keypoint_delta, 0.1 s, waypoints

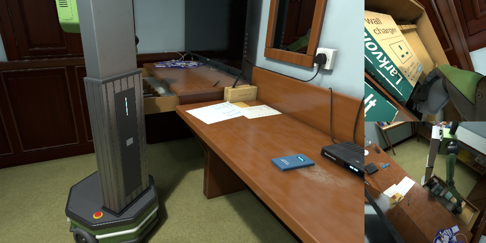R -360 508 1996, 42 89 16, -35 0 94, 40, tips 15 19 124, 23 74 125, 6 74 125, -10 43 55. Base. Camera 1226, 0 39 92, 100 0 0

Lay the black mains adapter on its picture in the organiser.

R500500499503500497499499507t500497500i500503500m500503500r500500500 B500500500
